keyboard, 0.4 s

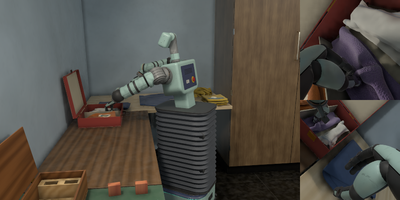R -148 442 2323, 1 100 -1, -99 0 -13, 36, tips 13 15 105, 17 64 106, 3 64 105. L -352 602 2117, -3 100 -4, 100 3 5, 0, tips 13 -32 105, 18 -44 106, 4 -41 106. Base. Camera 625, -1 23 97, 100 3 0

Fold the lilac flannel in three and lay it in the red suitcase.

L> f1 thumb 0 0 1
